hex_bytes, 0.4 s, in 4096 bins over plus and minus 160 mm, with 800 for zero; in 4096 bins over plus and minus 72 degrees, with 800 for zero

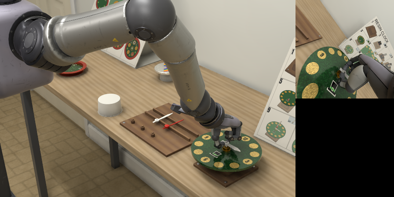R 177 678 1012, 9 100 0, 82 -8 57, 3, tips 15 27 90, 16 48 92, 6 37 57, -8 35 51. Base. Camera 747, -2 47 88, 100 4 0

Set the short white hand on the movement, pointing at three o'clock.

802801834800800800FF3800800800800800800800800800800800800800800800
